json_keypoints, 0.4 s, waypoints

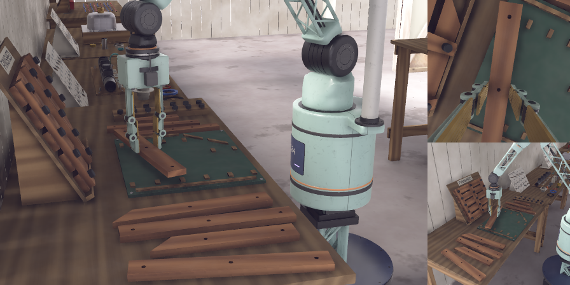R 689 265 85, 1 1 -100, -96 -26 -1, 51. Base. Camera 857 1799 613, -22 -92 -33, -97 23 -1
{"arm": {"points": [687.1, 263.9, 205.2, 723.0, 274.0, 85.7, 654.3, 255.2, 84.7]}, "base": [0.0, 0.0, 0.000]}

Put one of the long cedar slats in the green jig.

{"arm": {"points": [699.1, 226.4, 198.1, 739.4, 225.3, 81.0, 678.1, 223.0, 76.1]}}
